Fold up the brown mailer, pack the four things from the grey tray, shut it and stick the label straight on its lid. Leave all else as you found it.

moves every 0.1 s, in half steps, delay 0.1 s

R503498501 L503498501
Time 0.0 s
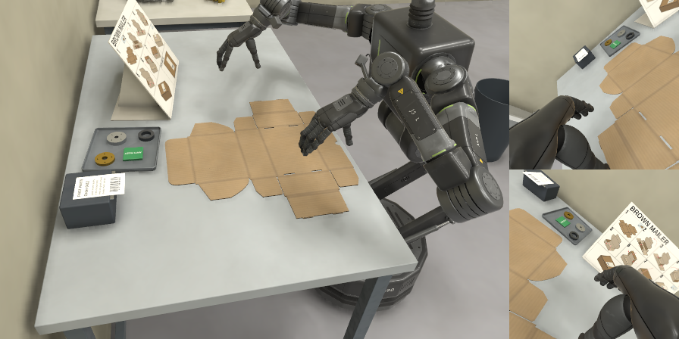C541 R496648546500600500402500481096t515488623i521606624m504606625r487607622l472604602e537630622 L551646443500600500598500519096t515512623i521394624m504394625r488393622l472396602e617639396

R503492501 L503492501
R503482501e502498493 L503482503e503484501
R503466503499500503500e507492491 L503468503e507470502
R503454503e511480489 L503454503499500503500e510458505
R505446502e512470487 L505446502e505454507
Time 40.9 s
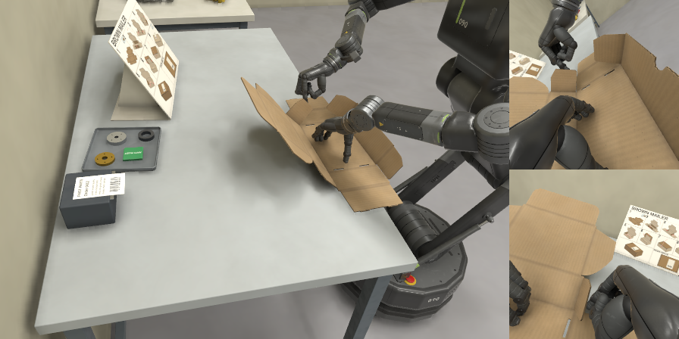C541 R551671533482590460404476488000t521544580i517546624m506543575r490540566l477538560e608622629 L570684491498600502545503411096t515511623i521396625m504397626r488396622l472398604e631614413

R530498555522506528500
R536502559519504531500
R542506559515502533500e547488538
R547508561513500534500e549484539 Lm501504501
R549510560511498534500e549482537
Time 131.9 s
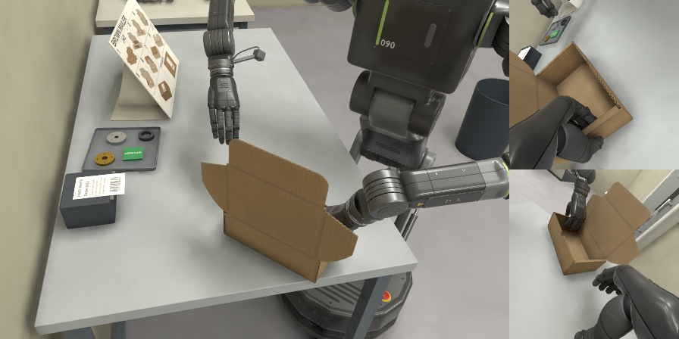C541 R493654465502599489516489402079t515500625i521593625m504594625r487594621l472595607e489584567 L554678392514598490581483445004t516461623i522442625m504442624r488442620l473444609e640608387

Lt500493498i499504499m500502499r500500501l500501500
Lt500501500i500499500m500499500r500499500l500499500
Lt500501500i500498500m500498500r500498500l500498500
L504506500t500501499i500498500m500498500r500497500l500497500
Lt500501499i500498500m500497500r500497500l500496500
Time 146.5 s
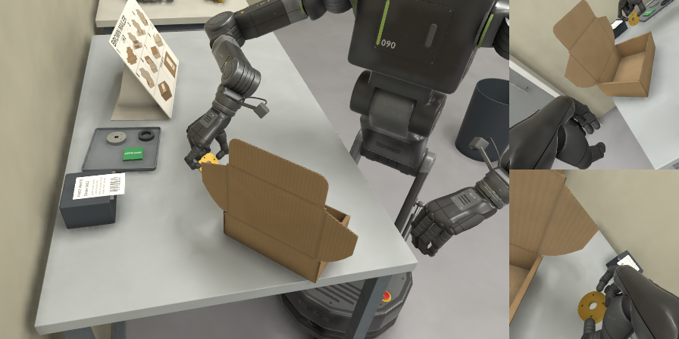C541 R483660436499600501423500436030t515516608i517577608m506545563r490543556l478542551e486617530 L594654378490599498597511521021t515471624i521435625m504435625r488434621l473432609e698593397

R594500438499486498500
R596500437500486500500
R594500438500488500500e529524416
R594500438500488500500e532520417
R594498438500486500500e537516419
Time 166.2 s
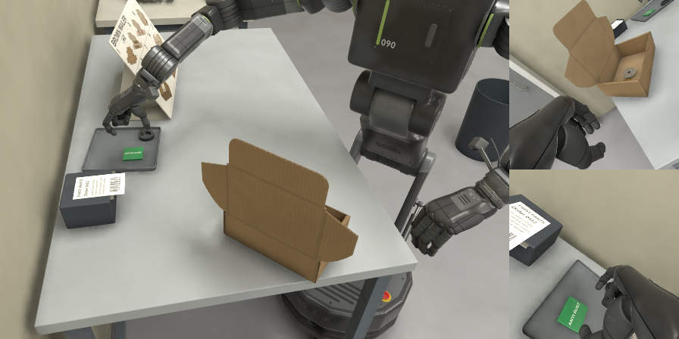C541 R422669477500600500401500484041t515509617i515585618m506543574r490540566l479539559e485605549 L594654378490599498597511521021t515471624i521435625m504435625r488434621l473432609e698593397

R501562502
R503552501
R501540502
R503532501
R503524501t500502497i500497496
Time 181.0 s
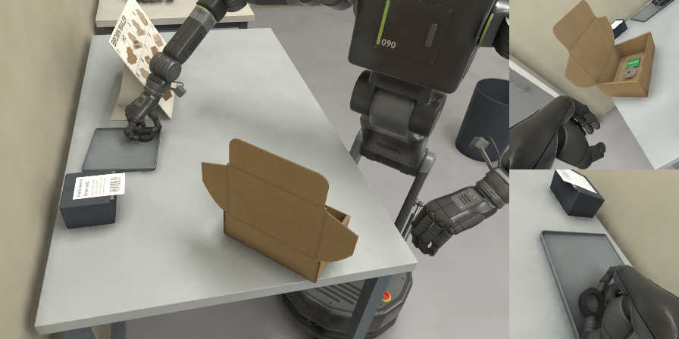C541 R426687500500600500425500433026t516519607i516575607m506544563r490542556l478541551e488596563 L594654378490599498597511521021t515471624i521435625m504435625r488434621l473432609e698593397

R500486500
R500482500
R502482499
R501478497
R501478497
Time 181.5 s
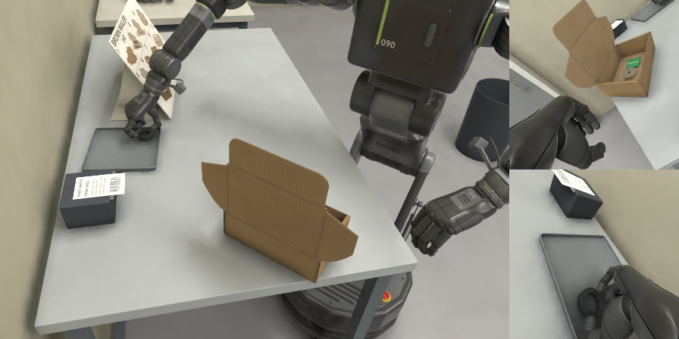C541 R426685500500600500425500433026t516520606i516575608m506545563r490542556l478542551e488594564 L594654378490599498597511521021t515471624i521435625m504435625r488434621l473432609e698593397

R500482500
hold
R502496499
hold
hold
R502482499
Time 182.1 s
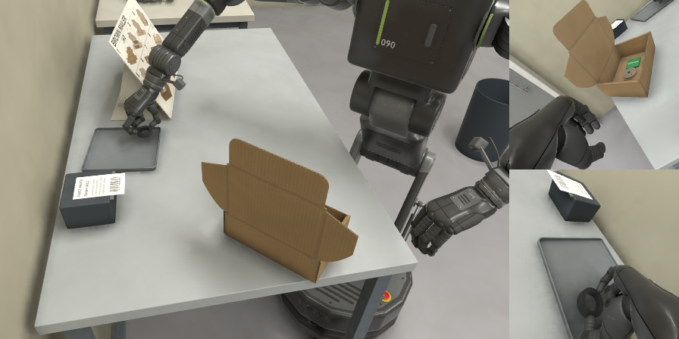C541 R426682500500600500425500433025t516520607i516575608m506545563r490542556l478542551e488592565 L594654378490599498597511521021t515471624i521435625m504435625r488434621l473432609e698593397

R503464497
R516448481
R531444464
R542442454
R546446448500498500500
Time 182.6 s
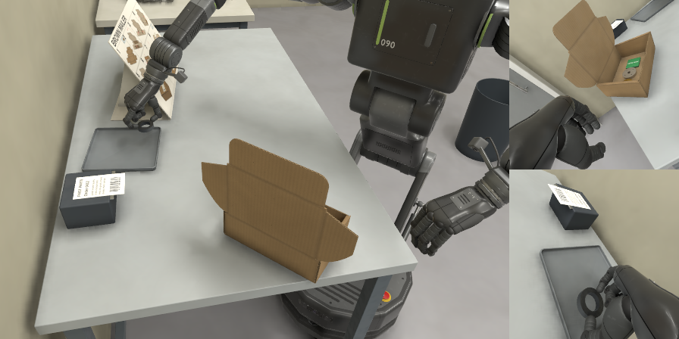C541 R429674496500600500425500433025t516520606i516575608m506545563r490542556l478542551e488587566 L594654378490599498597511521021t515471624i521435625m504435625r488434621l473432609e698593397

R555456438500496500500
R562470429500494500500
R571480419500492500500
R576486415499492498500
R577490412499492498500e488544464
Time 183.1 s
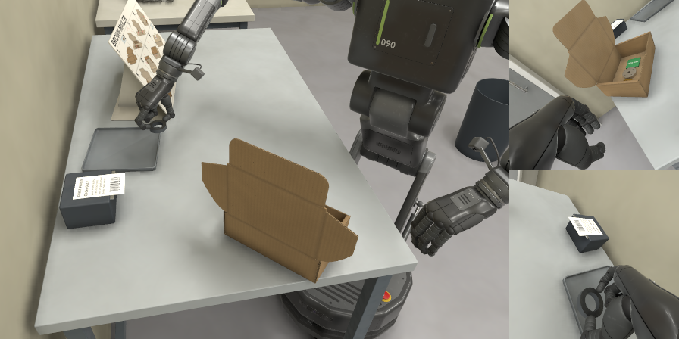C541 R443665480499600500428500431025t516520606i516575608m506545563r490542556l478542551e488588565 L594654378490599498597511521021t515471624i521435625m504435625r488434621l473432609e698593397

R577488412500490500500e488548458
R579488411500490500500e487550449
R580490413500490500500e489554444
R577490412500490500500e491554437
R578488414500492500500
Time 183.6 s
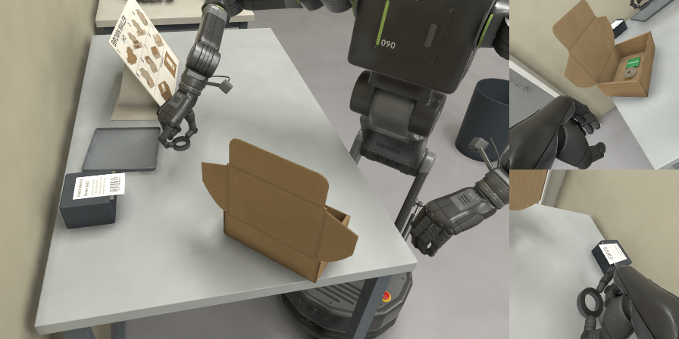C541 R462662459500600500434500425025t516520606i516575608m506545563r490542556l478542551e485600555 L594654378490599498597511521021t515471624i521435625m504435625r488434621l473432609e698593397

R579490416500492500500
R581492415500492500500
R582494423500492500500
R589496427500492500500
R595500431500494500500
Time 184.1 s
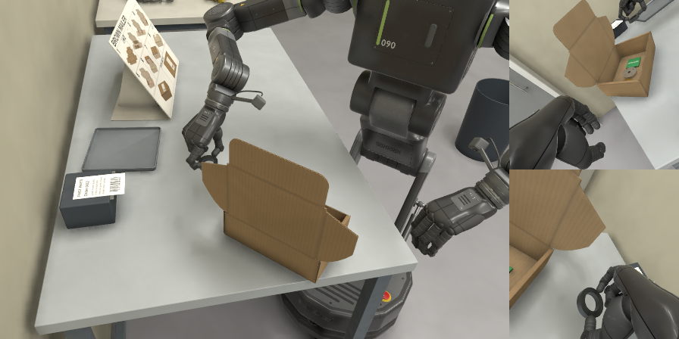C541 R481661438500600500439500421025t516520606i516575608m506545563r490542556l478542551e485613536 L594654378490599498597511521021t515471624i521435625m504435625r488434621l473432609e698593397

R597502434500494500500e519536415
R598502436500494500500e522532414
R596500437500494500500e528530412
R596502437500494500500e534532412
R589502442500494500500e536526417
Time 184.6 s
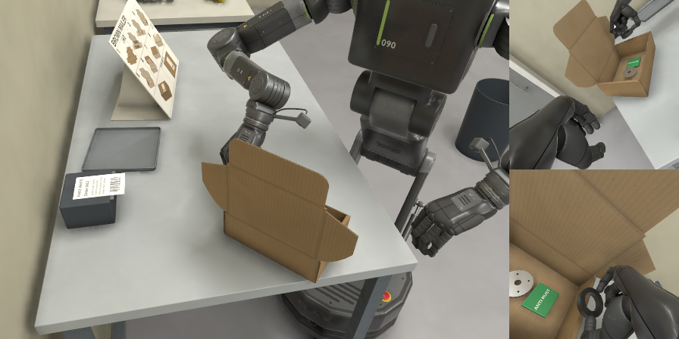C541 R505661421500600501443500418025t516520606i516575608m506545563r490542556l478542551e490623514 L594654378490599498597511521021t515471624i521435625m504435625r488434621l473432609e698593397

R558500462
R525498486
hold
R499498503497500499500
R499498503
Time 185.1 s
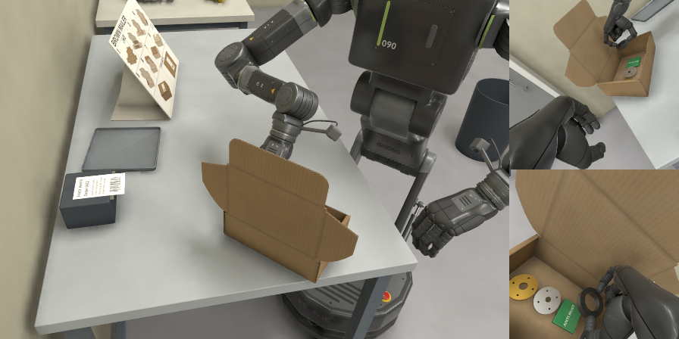C541 R518662412499600501445501416025t516520606i516575608m506545563r490542556l478542551e495626502 L594654378489599498597511521021t515471624i521435625m504435625r488434621l473432609e698593397

hold
R499516503
R499548503
R499572503
R501578502
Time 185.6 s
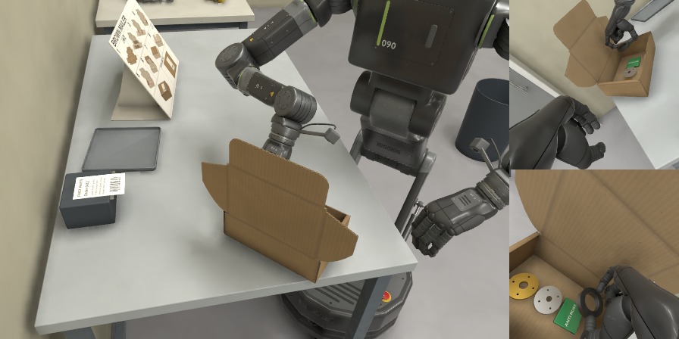C541 R518666412500600500445500416025t516520606i516575608m506545563r490542556l478542551e496628504 L594654378489599498597511521021t515471624i521435625m504435625r488434621l473432609e698593397

R501568502
R499556503
R499540503e506508504
R499532503500500500500
R499520503t500503500i501496499
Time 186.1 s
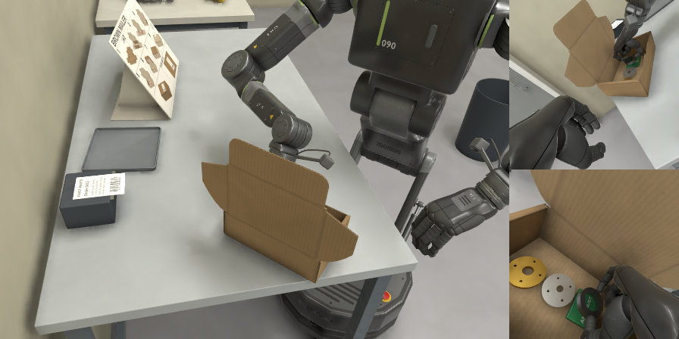C541 R518682412500600501445500416025t516520606i516575608m506545563r490542556l478542551e500633506 L594654378490599498597511521021t515471624i521435625m504435625r488434621l473432609e698593397

R499506503t501500500i500499500
Rt500499500i500501501
R501496502t499499500i499503501
R499490503t499498500i500504500
R499480503t499497502i499504501
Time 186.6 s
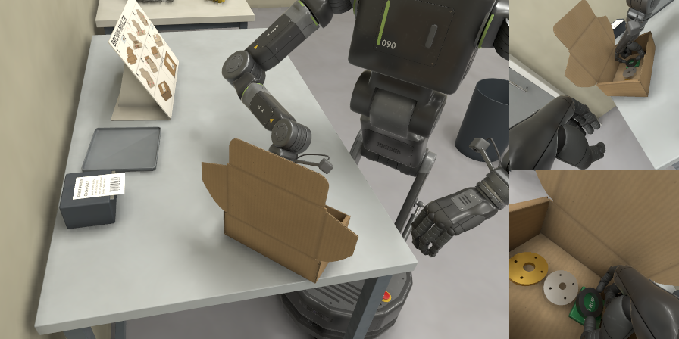C541 R518685412500600500445500416027t516519607i516576608m506545563r490542556l478542551e500634506 L594654378489599498597511521021t515471624i521435625m504435625r488434621l473432609e698593397

R499472503t499495505i499505506m500499504r500500503l500499501
R499464503m500498507r500499504l501498505
R499452503t500496503i500502503m500499509r500497504l500499504
R497438503r500499505l500499503
R497426503m500501504r500499505l500500502
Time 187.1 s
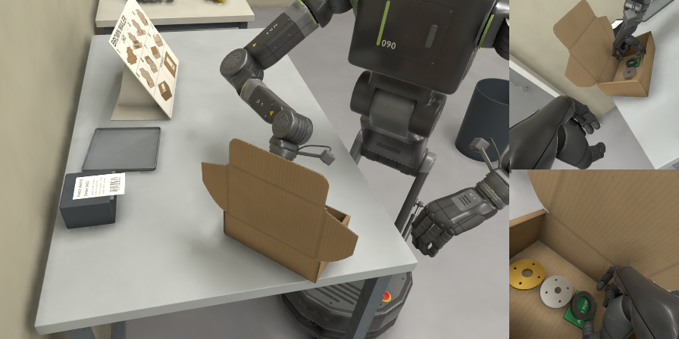C541 R517677412500600500445500416035t515513612i515582613m506543569r490541560l478540555e498632506 L594654378489599498597511521021t515471624i521435625m504435625r488434621l473432609e698593397

R494418502m500501502e480468488
R497434503m500500502l501500502e483472489
R497462503m500500501r500500502
Rl500500502
R499498503
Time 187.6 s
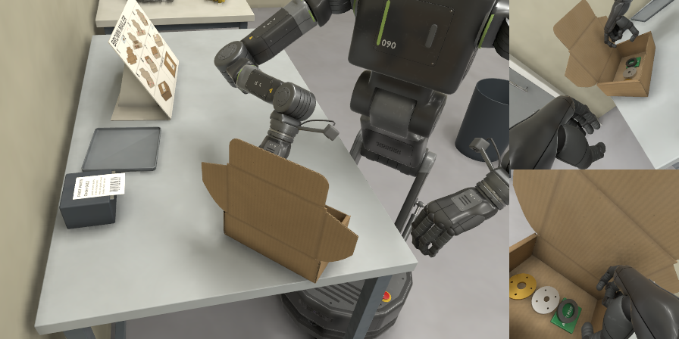C541 R517662412500600500446500416037t515511612i515582613m506543574r490540565l479540558e495626504 L594654378489599498597511521021t515471624i521435625m504435625r488434621l473432609e698593397

hold
hold
Rl501499501
R499498503
R498498505
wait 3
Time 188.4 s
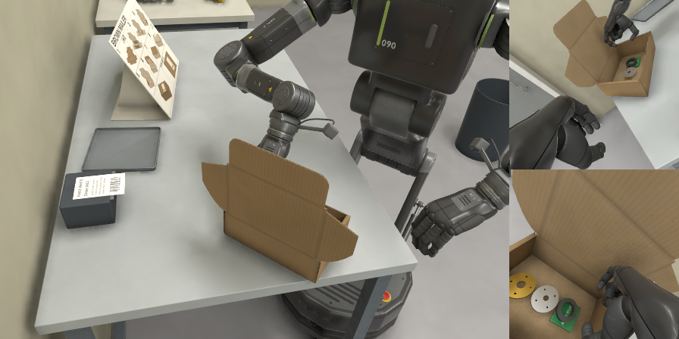C541 R517662413500600500446500416037t515511612i515582613m506543574r490540566l479539560e494626504 L594654378489599498597511521021t515471624i521435625m504435625r488434621l473432609e698593397

hold
Rt501498503i500503504m500500504
Rt503491509i501511510m499503521r500498511l500499504
Rt501484511i503518511m498523542r498512540l500501525
Rt499481507i505517506m498555544r495544553l497524546
Rt498486502i505508502m499552528r496568539l492559539
Rt500494500i503504499m500535508r500547516l493563515
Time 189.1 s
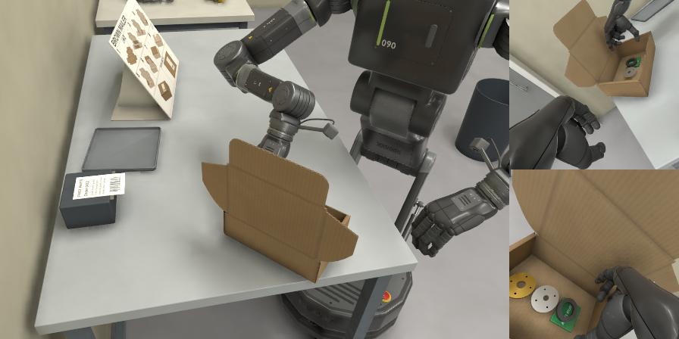C541 R517662413500600501446500416084t516493623i519603625m504579623r487565617l478549599e495626504 L594654378489599498597511521021t515471624i521435625m504435625r488434621l473432609e698593397

Rt500497500m500517500r502523500l496539496
Rr501509499l500514494
Rt499499500l500505497
hold
R499496503t500501501i500501500m500498500r500500499l500498501 L497498503i500501500m500502500r500501500l500501500
R502466506493500505500t500507501i500495500m500493500r500493499l500494503 L470504518499510498500t500496500i500504500m500505500r500504500l500505500
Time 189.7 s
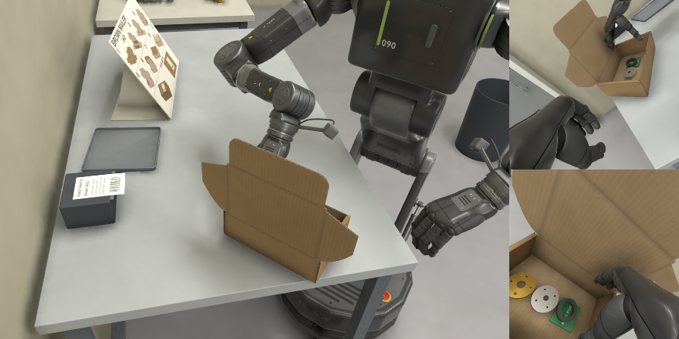C541 R517662413500600500446500416096t515488623i521602626m504606625r487606622l472602603e494626504 L594654378490599498597511521021t515471624i521435625m504435625r488434621l473432609e698593397

R506424510485500510500t500511501i500491500m500488500r500489500l500490504 L434510534498522494500m500505500
R510396513477500513500t500514501i500490500m500488500r500488500l500490504 L409514548499530492500t500496500i500504500m500505500r500504500l500505500
R510392513477500513500t500513500i500491499m500488500r500488500l500495502 L404514550499530492500t500496500i500504500m500505500r500504500l500505500
R508394505478500515500t500512500i500490500m500488500r500488500l499494500e486470486 L404514550500530494500t500496500i500504500m500505500r500504500l500505500e397522463
R508394493478500515500t500513500i500489500m500488500r500488500l499491500e489466472 L402514551500532494500t500496500i500505500m500506500r500504500l500505500
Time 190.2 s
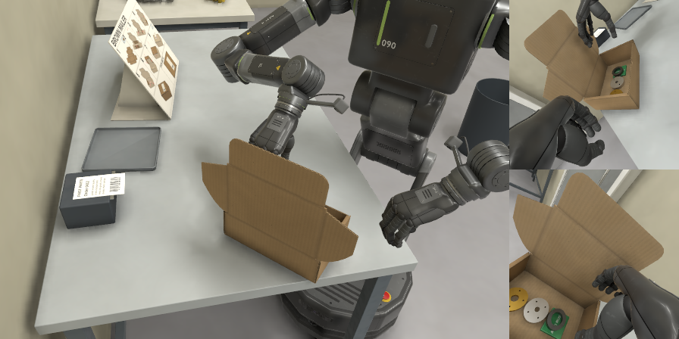C541 R518645414492599488446485417073t515503624i521590626m504591625r488592622l473588610e492623504 L579657386494600499600506504011t515467624i521440625m504442626r488440621l473439609e683599390

R508396482480500514500t500512500i501488500m500488500r500488500l500491499e494468464 L406512550499532492500t500496500i500505500m500506500r500504500l500505500
R509398473481500512500t500506500i500497500m500499500r500495500l500498499e500466455 L408514551499530492500t500496500i500505500r500504500l500505500
R510396470479500512500t500498500i500499500m500499500r500499500l500501500 L435508536500520496500t500496500i500505500r500504500
R507400467480500514500t500502500i500496500m500495500r500496500l500498500 L470504518t500496500r500504500
R506414459480500514500t500503500m500495500r500495500l500494500 Lt500499499i500501499m500501499r500503500
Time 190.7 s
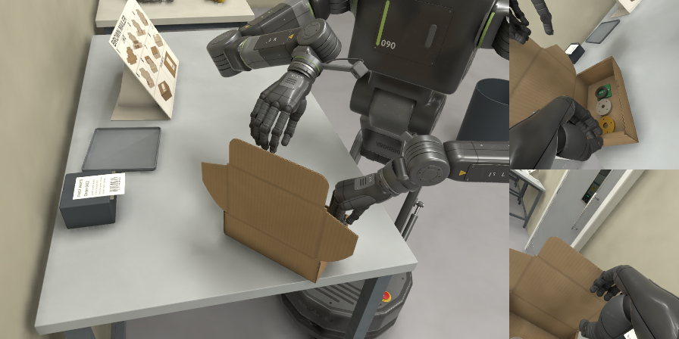C541 R519619409480593470449464422048t515516624i521579626m504580625r488578622l472580609e491614495 L557661397500600500598500479000t515461624i521447626m504449626r488446621l473447609e657603384

R502434444481500512500t500505500i500494500m500495500r500495500l500495500 Lt501489496i500507497m500503498
R494462423483500511500t500504500i500495500m500495500r500495500l500496500 Lt503478491i499513495m500506497
R487486411485500510500t500504500e518490463 L501498502t504472486i499516493m500507496
R489498433t500502500m500499500r500498500 Lt503482492i499512495m500505498
R493498471t500509498i500495499m500498499 Lt502492496i501507497m501502499
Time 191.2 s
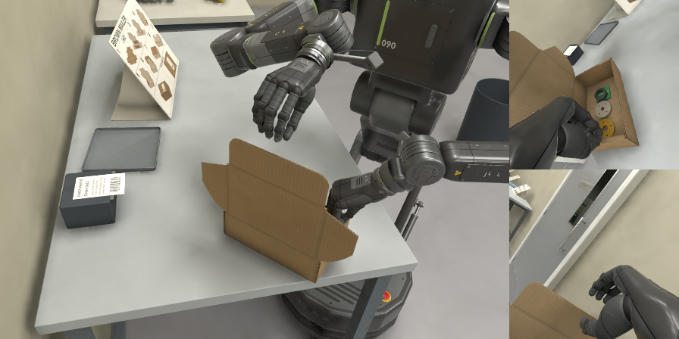C541 R518605392471585457453448428035t515521624i521570626m504571625r488571622l472573609e494609484 L557661397500600500598500478000t514455623i519448626m504451624r488449621l473447609e656603384

Rt499501500i500500499m500499500 Lt502502500i503503499m501499500
Rt500503500i500499500 Lt501502500i501502499
R501498504498500501500t500498501i500502501 Li500501500
hold
R501500502i500501500
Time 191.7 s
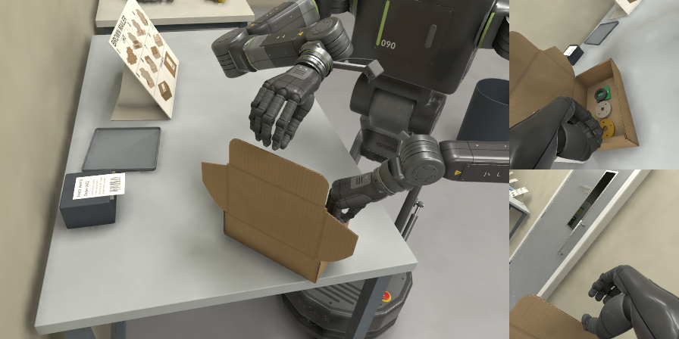C541 R517604388470584455454446430029t515525624i521569625m504570625r488570622l472573609e495608483 L556661398500600500598500478000t515458623i522448625m504450624r488449621l473447609e657603384

Li500502499m500501500
hold
R501498504 Lt500498500
L500498504
R501498504
L499498503
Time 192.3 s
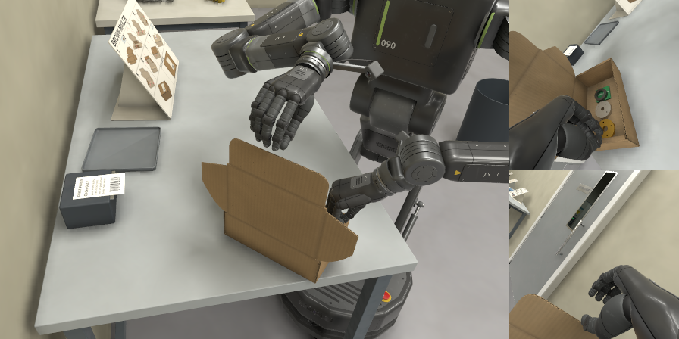C541 R517605388470584455454446430031t515524625i521570625m504570625r488570622l472573609e495609483 L556661398500600500598500478000t515458623i522448625m504451625r488449621l473447609e657603384

Li499502499
Li499503499
R501504504496498501500 L501502502
R504518509491498505500 L499512503
R503536514486498508500 L498524505
R502546512485500510500 L500528504498502501500
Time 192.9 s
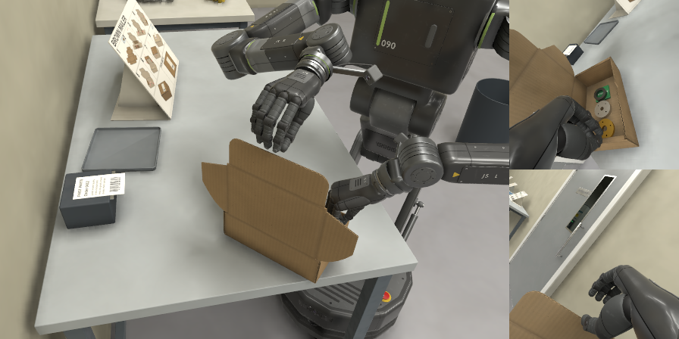C541 R517607389469582452456442431031t515524625i521570625m504570625r488570622l472573609e495610485 L556662398500600500598500478000t515458623i521448625m504451625r488449621l473447609e656604385

R503550507485500510500 L501524502
R504552505487500510500
R501548504483500511500t500505500i500495500m500495500r500495500l500496500e505534528 Lt501490496i499507498m500503499
R501532502475500514500l500495500e505530528 Lt503478490i498514494m501506497
R501516504469500519500t500505500i500495500m500495500r500495500l500495500e506530528 Lt504470485i498519491m501508496
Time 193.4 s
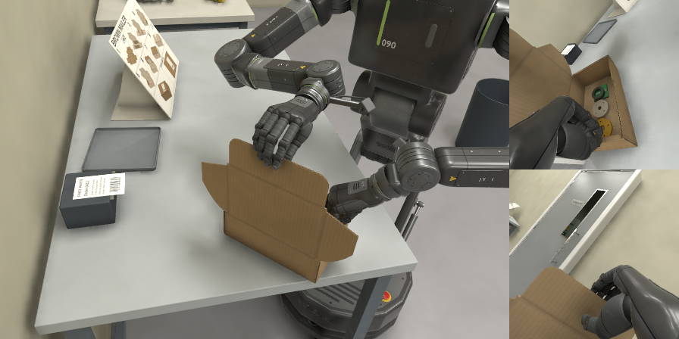C541 R518619390461571441462429441026t515526625i521567625m504567625r488568622l472571609e496620492 L556665398499600500597501478000t515457623i521448626m504451625r488449621l473447609e656605385

R504506509467500521500t500505500i500495500m500495500r500495500l500495500e508530525 L501512502
R507506512467500521500t499500500i500495500m500495500r500495500l500499500e509530524
R508504514467500521500t500499500i500494500m500495500r500495500l500499500e511528522
R508506516469500519500i500500499m500495500r500495500e510526520
R510510520470502518500m500495500r500495500e511524517
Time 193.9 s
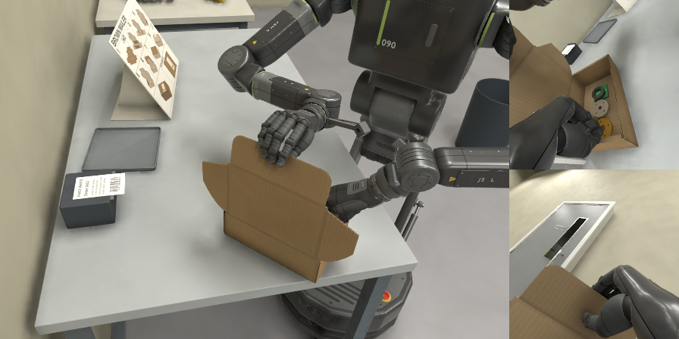C541 R519619392452544424476410463020t515527625i521562626m504560626r488560622l472569609e497627498 L556665398499600499597501478000t515453622i521448626m505452624r488449621l473447609e655605385

R512516521474502516500m500494500r500495500
R515524527476502516500m500494500r500500499l501499500
R515536527477500513500t500505499m500499499r500497499
R511548524479500512500t501517495i500492498m500496497r501495498 L503510501
R506556515481502512500t503527490i499485495m501492495
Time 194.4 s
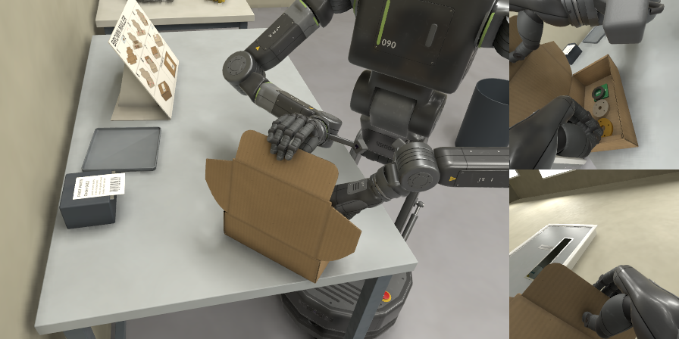C541 R523623398448520417489402483015t515530624i521564625m504555626r487560622l473572610e500633503 L556665398499600499597501478000t515453622i522448626m505452624r488449621l473447609e655605385

R502558506479502512500t503528488i499481493m501492496r501493497l500497499
R497558499479502512500t502520491i499487495m501492495l500496499
R495558491481500512500t502515493m500487493r500493497l500498500
R490560485486500508500t502513495m500485493r501493497l500499500e525514475
R485552478488500507500t502514494m500484492l500499500
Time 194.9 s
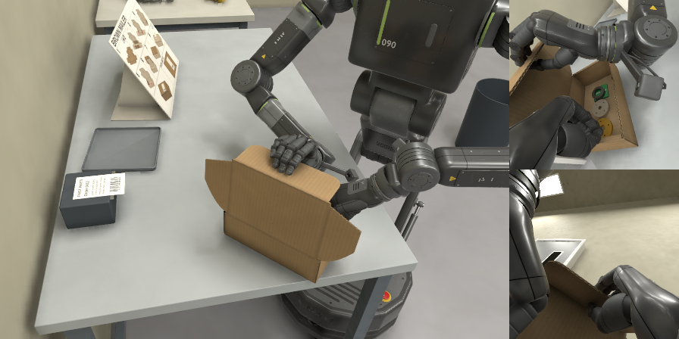C541 R524634399446499416501400501000t515544620i520557623m504557626r487557621l473568609e506638503 L556665398499600499597501478000t515453622i522448626m505452624r488449621l473447609e655605385

R486542480491500505500t502510496i500494498m501489496r501497499
R490532491500500500500t501503498i500499499m501496498r499500500l500501500
R500516506512502491500t500501499i500498499m502496498l500501500
R511490524525502482500i500497499m501495498r500498499l500502500
R518470534532500477500t500500499
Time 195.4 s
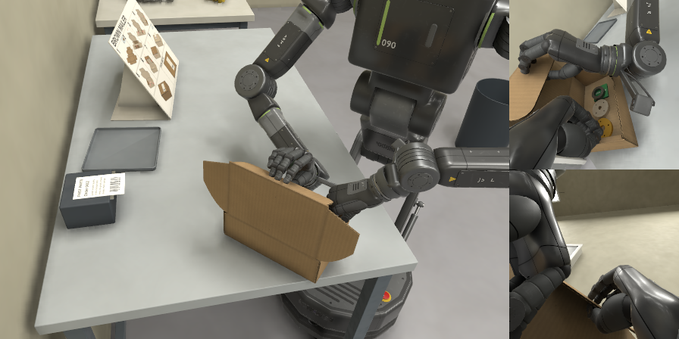C541 R523638398446495416503400504006t516543621i520562624m503565628r487561623l473568609e509639499 L556665398499600499597501478000t515453622i522448626m505453623r488449621l473447609e655606385

R517464532529500480500t500499500i500497499m501495498r501499499l500502500
R515466527522500485500t500493500i500504499m501503498r500504499l500506500 L504500500502498499500t504477487i498517492m500504498r500499500l500499500
R513466523520500486500t500487503i500509501m501508498r500506499 L506476500504494500500t502492495i499505496m500495500r499493501l499493501
R506462532522500485500t500490503i501509501m501508498r500507500l500502500e478484521 L511454496508486503500t501513501i500490499m499483503r500486501l498486501
R486456557524500484500t500490502i501508501m500506499r500507500l500502500e462470545 L515446490513476510500t501523503i500484500m500480503r500482500l500485500
